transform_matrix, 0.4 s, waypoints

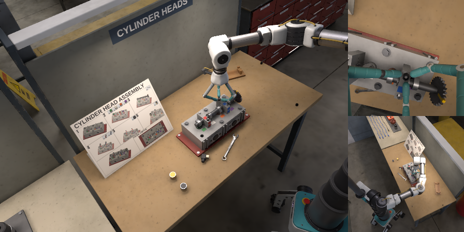R 643 -148 956, 0 0 -100, -66 -75 0, 21, tips 0 -17 167, 15 8 167, -15 9 168. Base. Camera 398 783 1952, 32 -58 -75, -92 -38 -10
matrix: 0.749 -0.663 -0.003 0.643 -0.663 -0.749 0.000 -0.148 -0.002 0.002 -1.000 0.956; gripper: 0.021; thumb: 0.000 -0.017 0.167; index: 0.015 0.008 0.167; middle: -0.015 0.009 0.168
base: 0.000 0.000 0.000

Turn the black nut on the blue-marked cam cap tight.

matrix: 0.955 0.298 -0.002 0.644 0.298 -0.955 -0.001 -0.148 -0.002 0.001 -1.000 0.956; gripper: 0.022; middle: -0.015 0.009 0.167
